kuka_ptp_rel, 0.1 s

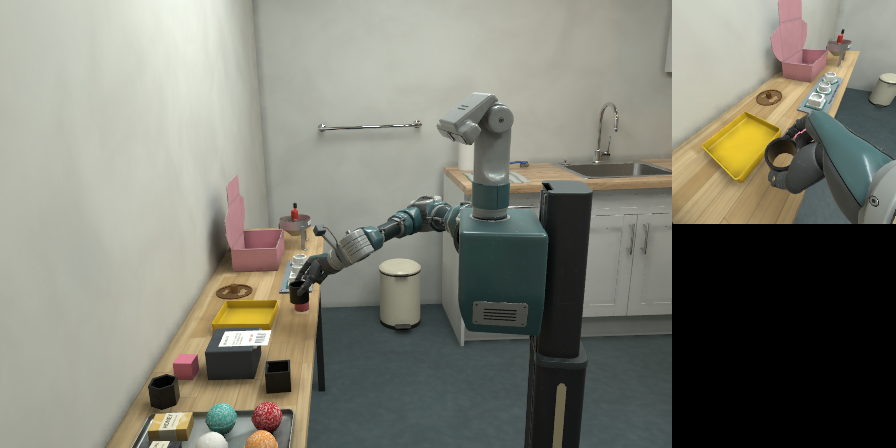R joints 71 67 -82 129 24 -84 145, 546 -231 927, 60 29 -74, 45 -90 1, 32, tips 14 14 124, 15 77 125, 6 45 62, -10 43 56, -22 42 51. Torso joints 629. Base. Camera 109 1133 1501, 22 -94 -27, -97 -22 -4

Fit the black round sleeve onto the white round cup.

PTP_REL {A1 -0.15, A2 2.04, A3 1.00, A4 -2.18, A5 1.42, A6 2.57, A7 -1.41}
GRIP(17.1)
